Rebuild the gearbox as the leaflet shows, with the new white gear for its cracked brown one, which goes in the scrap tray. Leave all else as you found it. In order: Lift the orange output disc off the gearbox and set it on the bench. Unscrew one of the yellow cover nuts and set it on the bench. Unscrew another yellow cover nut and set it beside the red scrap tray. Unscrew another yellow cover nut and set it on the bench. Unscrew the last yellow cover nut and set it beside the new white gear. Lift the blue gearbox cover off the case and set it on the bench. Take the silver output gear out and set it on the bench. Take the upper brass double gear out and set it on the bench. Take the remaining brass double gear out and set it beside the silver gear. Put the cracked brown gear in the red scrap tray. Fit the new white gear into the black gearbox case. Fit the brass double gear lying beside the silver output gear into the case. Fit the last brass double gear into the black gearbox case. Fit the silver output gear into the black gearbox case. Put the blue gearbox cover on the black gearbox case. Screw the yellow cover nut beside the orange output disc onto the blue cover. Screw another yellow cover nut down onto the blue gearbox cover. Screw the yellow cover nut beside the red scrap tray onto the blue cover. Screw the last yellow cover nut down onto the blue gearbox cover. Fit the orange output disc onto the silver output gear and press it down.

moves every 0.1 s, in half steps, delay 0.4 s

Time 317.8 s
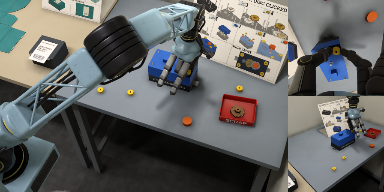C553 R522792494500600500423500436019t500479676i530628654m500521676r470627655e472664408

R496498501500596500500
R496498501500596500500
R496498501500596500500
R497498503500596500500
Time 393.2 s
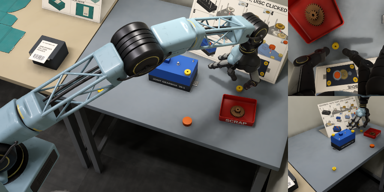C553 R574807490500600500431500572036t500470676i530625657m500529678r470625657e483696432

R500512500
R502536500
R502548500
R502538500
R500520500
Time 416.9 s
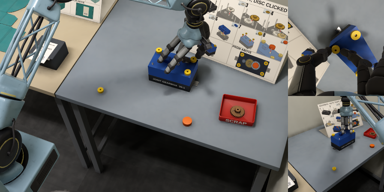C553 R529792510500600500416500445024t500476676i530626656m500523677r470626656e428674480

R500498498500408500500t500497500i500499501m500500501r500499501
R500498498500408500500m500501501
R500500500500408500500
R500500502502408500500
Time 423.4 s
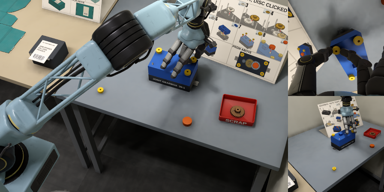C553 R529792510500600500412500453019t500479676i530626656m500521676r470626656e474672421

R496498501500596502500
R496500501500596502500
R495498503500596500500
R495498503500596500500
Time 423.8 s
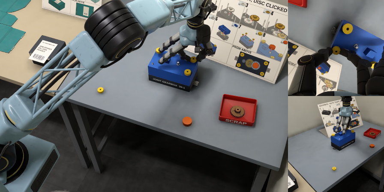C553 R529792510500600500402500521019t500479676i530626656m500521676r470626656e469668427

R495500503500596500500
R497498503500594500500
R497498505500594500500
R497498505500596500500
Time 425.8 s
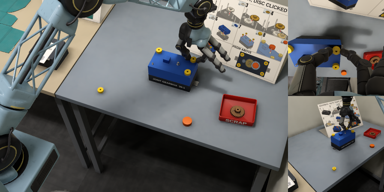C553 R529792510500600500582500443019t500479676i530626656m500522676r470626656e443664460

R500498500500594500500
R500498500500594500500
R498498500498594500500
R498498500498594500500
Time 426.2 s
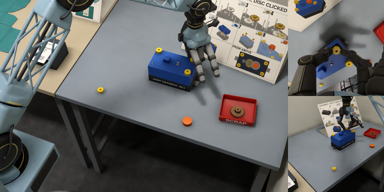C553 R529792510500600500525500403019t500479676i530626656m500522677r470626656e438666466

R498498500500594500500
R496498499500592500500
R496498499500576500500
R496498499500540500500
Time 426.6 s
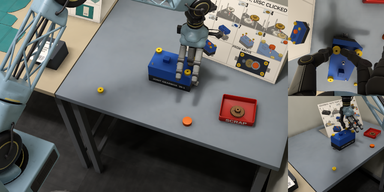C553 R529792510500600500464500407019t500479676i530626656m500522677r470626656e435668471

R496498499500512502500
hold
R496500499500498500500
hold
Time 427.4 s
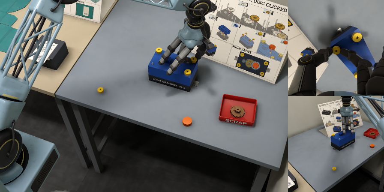C553 R529792510500600500412500453019t500479676i530626656m500521677r470626656e430672477

R498498501500510500500e481522526
R498500500500470500500t500501499m500502500
R499500498500432500500t500500499m500502500
R500500498500412500500t500497499m500505500
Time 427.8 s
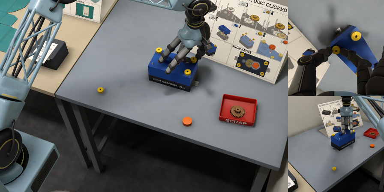C553 R529792510500600500407500463022t500476677i530626656m500521677r470626656e428674480

R500500500500406500500m500503500
R500498502500406500500t500497500
R502498499500408500500t500497500
R500500498500408500500t500497500i500499501m500500501r500499501
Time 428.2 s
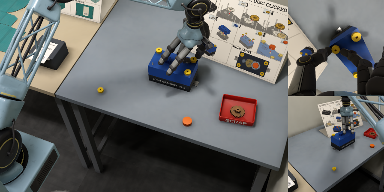C553 R529792510500600500421500438025t500475676i530626656m500523677r470626656e429673478

R500500500500406500500t500498500m500501501
R500500498500406500500
R500500500500408500500
R500498500502408500500
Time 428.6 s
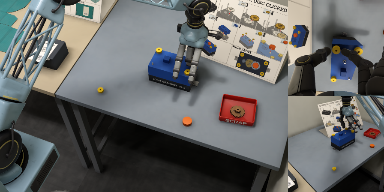C553 R529792510500600500480500402030t500472676i530626656m500526677r470626656e434669472

R500498500502408500500
R502500499500408500500
R500500500500406500500
R500498502500404500500
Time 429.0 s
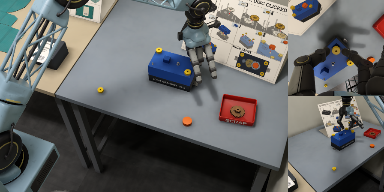C553 R529792510500600500548500412033t500471676i530625657m500526678r470625656e438666466

R500498500500404500500
R500500500500404500500
R500502500500404500500
R500500500500404500500
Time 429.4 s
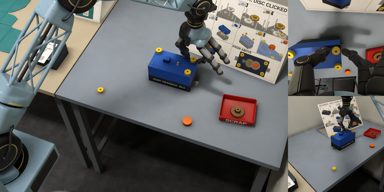C553 R529792510500600500593500464033t500471676i530625657m500526678r470625656e443664459

R500498500500404502500
R500498500500404502500
R500500500502404500500
R498500500502404500500
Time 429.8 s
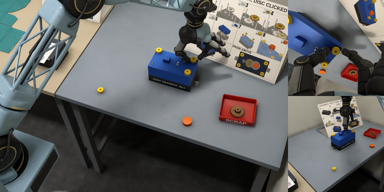C553 R529792510501600500594500535033t500471676i530625657m500526678r470625656e448663453

R498500500500402500500
R500500500500402500500
R500500500500404500500
R498500500500404500500
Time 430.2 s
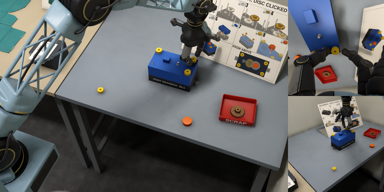C553 R529792510500600500547500588033t500471676i530625657m500526678r470625656e453662446

R498500500500404500500
R500500500500404500500
R500500498500406502500
R500500500500406502500
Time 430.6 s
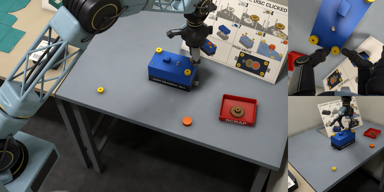C553 R529792510500600500476500597033t500471676i530625657m500526678r470625656e459663439

R500500500500408500500
R499500498500408500500
R498500500500408500500
R500502500500408500500
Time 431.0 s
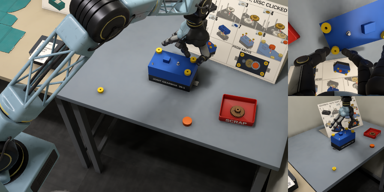C553 R529792510500600500418500557033t500471676i530625657m500526678r470625656e464665433

R500502498500408500500
R500502498500412500500
R500500498500434500500
R500500500502456500500
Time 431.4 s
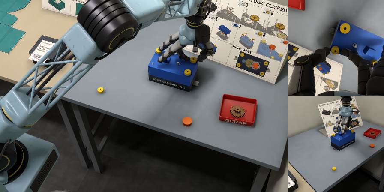C553 R529792510500600500400500491033t500471676i530625657m500526678r470625656e469668427

R500500502502466500500
R500500500500468500500
R500500500500466500500
R498500500500466500500e522520478
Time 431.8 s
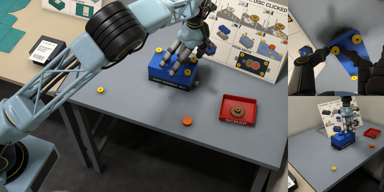C553 R529792510500600500421500439033t500471676i530625657m500526678r470625656e472671423

R500502498500472500500e533534465
R502500499500486500500
hold
R497498503500500500500
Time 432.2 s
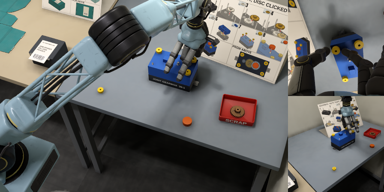C553 R529792510500600500439500421033t500471676i530625657m500526678r470625656e475673420

hold
Rt500503500m500498501
Rt500506500m500496501
Rm500496500
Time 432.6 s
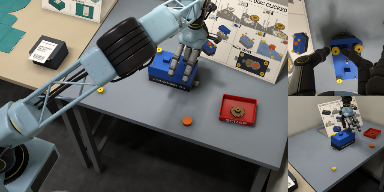C553 R529792510500600500447500415033t500471676i530625657m500526678r470625656e478676417

Rt500506500m500494500
Rt500506500m500494500
Rt500501500
Rt500503499m500497499
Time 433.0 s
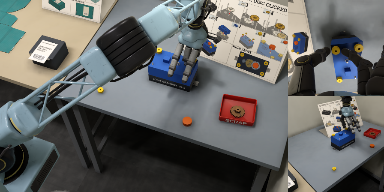C553 R529792510500600500447500415027t500474676i530625657m500524678r470625656e478676417

Rt500509497i500495504m500488495r500496504
Rt500515494i500493506m500480491r500493506
Rt500517493i500493506m500477490r500493506
Rt500517493i500492506m500477490r500492506
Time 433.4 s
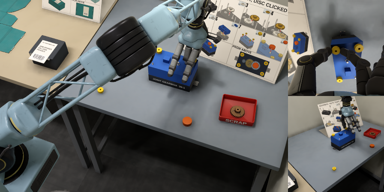C553 R529792510500600500447500415021t500476677i530625657m500521679r470625656e478676417

Ri500492506r500492506
Rt500516494i500492506r500492506
Ri500492505r500492505
Ri500492505r500492505
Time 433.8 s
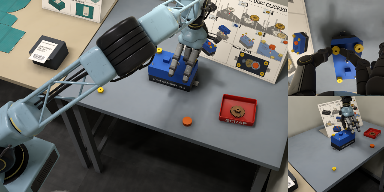C553 R529792510500600500447500415018t500478676i530618662m500519678r470619662e478676417

Ri500509494r500509494
Ri500509494r500509494
Ri500509494r500509494
Ri500506495r500507494
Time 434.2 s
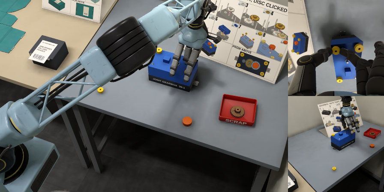C553 R529792510500600500447500415018t500478676i530607670m500519678r470608669e478676417

Ri500508494r500507494
Ri500507494r500506494
Ri500505495r500506495
hold
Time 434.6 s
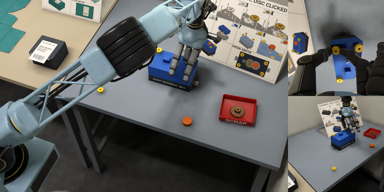C553 R529792510500600500447500415018t500478676i530617663m500519678r470618663e478676417

hold
hold
R498498500500538500500i500507493
R498498500500576500500e486484515
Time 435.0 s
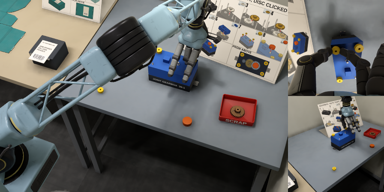C553 R529792510500600500447500415018t500478676i530621660m500519678r470626656e478676417

R498498500500592500500
R498498500500594500500i500507494
R498498500500594500500
R498498500500594500500
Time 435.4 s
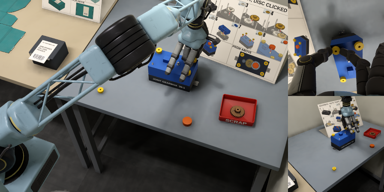C553 R529792510500600500426500432018t500478676i530621660m500519678r470626655e476674419

R498498500500594500500
R498498501500592500500
R498498501500592500500
R498498501500594500500
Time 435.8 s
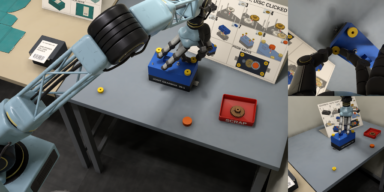C553 R529793510500600500400500496018t500478676i530625656m500519678r470626656e472670424

R498498501500596500500
R498498501500596500500
R498498501500596500500e477490528
R497496503500596500500
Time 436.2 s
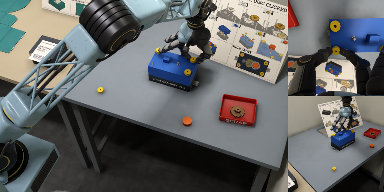C553 R529793510500600501420500560018t500478676i530626656m500519678r470626656e466667430

R497498503500596500500
R497498503500596500500
R497498503500598500500
R497498503500598500500
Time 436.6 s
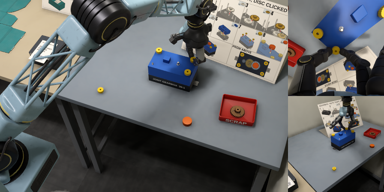C553 R529793510500600500471500596018t500478676i530626656m500519678r470626656e463665435

R497498503500596500500
R497498503500596500500
R499498504500596500500
R499500504500596500500
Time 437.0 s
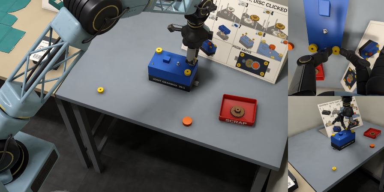C553 R529793510500600500550500587018t500478676i530626656m500519678r470626656e456663443

R499500504500598498500
R499500504500598498500
R499500504500596500500e480502526
R499500504500596500500
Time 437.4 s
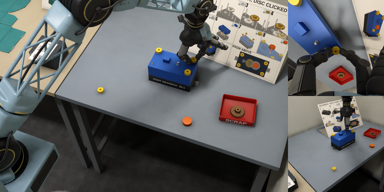C553 R529793510499600500594501533018t500478676i530626656m500519678r470626656e451663450

R499500504500596500500
R499498504500598498500
R500498502500596498500
R500498502500590500500
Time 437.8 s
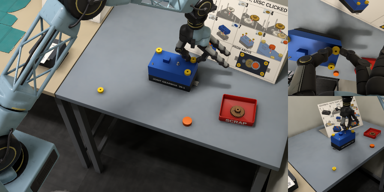C553 R529793510499600500596501471018t500478676i530626656m500519678r470626656e447663455

R500498502500584500500
R500498502498572500500
R500498502498558500500
R500498502500534500500
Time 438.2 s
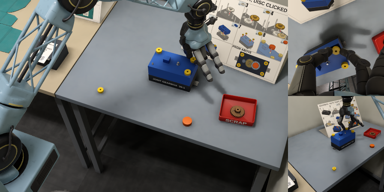C553 R529793510500600501546501411018t500478676i530626656m500520678r470626656e441665463

R500498500500514500500
hold
hold
R500498500500516498500
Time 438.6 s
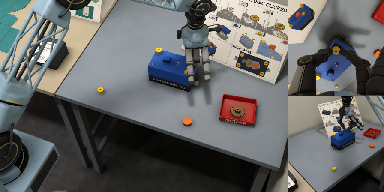C553 R529793510500600500505500400018t500479676i530626656m500520678r470626656e438667467

R500498502500534498500
R498498501500542500500
R500498500500540500500
R500498500500524500500
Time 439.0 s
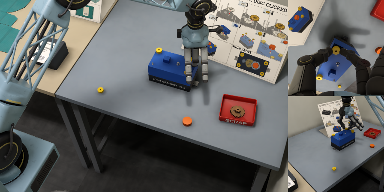C553 R529793510500600500500500400018t500479676i530626656m500520678r470626656e437667468

hold
hold
Rt500512496i500500499m500482493
R500496500t500504499m500494498
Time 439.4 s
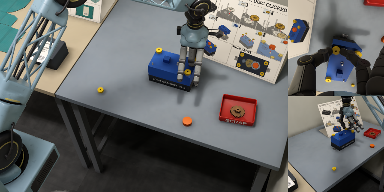C553 R529793510500600500474500403018t500479676i530626656m500520678r470626656e435668470

Rt500499500m500501500
R498490500i500503498
R498464500t500499500
R492438498500496500500t500499500m500500499
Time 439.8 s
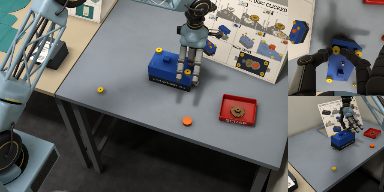C553 R529793510500600500474500403019t500478676i530625657m500520678r470626656e435668470

R459438492500462500500t500496500m500503500
R419456485500426500500t500493500i500501500m500507500r500499501
R393472481500410500500t500493500
R387484482500406502500i500499501
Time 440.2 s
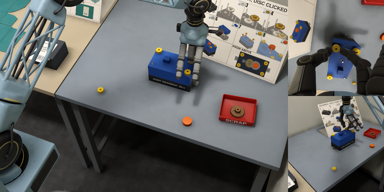C553 R528786510500600500475500403021t500477676i530625657m500521678r470626656e433664468

R385496483498406501500r500499501
R385502481498406501500
R385504481500406502500i500502498
R388508480500408502500
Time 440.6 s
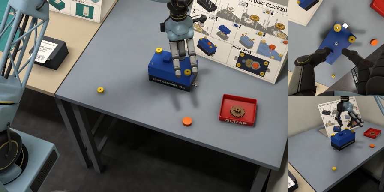C553 R508779506500600501536501407034t500470676i530625657m500528678r470626656e423648458

R388512480500408502500
R385516481500406500500
R387520482500406500500
R389526482498408501500e485478466
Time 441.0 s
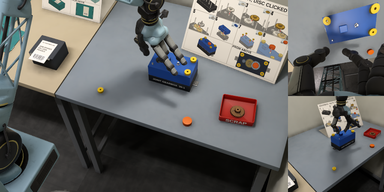C553 R484780502500600501588500452036t500469676i530623659m500528678r470625657e414637446

R393534483498408501500
R397544482500408502500
R403556483500408502500
R417566487500412502500
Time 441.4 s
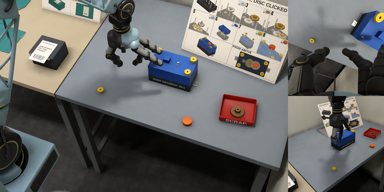C553 R459784498501600500598499520036t500469676i530623659m500528678r470625657e408630438

R445572491500422502500
R468566495500438502500
R486548497500466502500
R496528499500490500500
